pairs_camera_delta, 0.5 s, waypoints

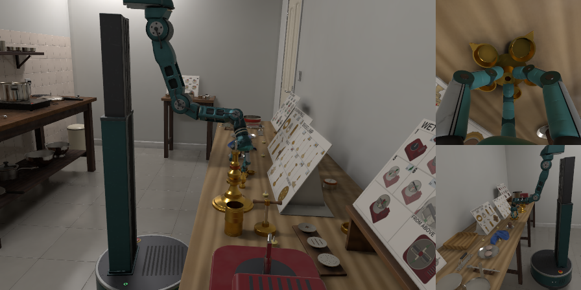R 110 109 1529, -4 96 27, -48 -25 84, 18, tips 0 -18 151, 14 8 150, -15 9 151. Base. Camera 535, 4 -96 -26

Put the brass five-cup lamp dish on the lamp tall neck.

position x=-3 y=-64 z=-32 rotation rx=-1.0 ry=+0.3 rz=+1.5 grip=-15 thumb thumb_x=+0 thumb_y=+22 thumb_z=-13 index index_x=-24 index_y=-14 index_z=-17 middle middle_x=+27 middle_y=-16 middle_z=-20 | base forward=+0 left=+0 turn_left=+0.0
